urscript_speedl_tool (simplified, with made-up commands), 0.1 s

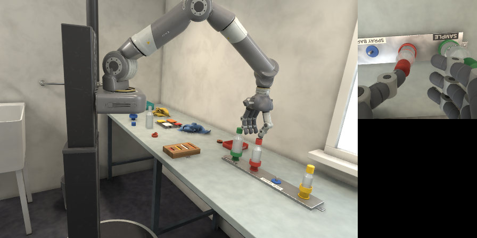R 380 288 986, 0 100 1, -43 -1 90, 38, tips 0 -31 176, 30 29 178, 0 30 178, -30 29 178. Base. Camera 482, 2 25 97, 100 -7 0

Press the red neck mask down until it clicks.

speedl(in_tool([-0.005, 0.003, 0.036, 0.00, 0.00, 0.00]), a=5)
rq_move(191)
set_thumb([0.000, 0.000, 0.000])
set_index([0.000, 0.000, 0.000])
set_middle([0.000, 0.000, 0.000])
set_ring([0.000, 0.000, 0.000])
set_base([0.000, 0.000, 0.00])
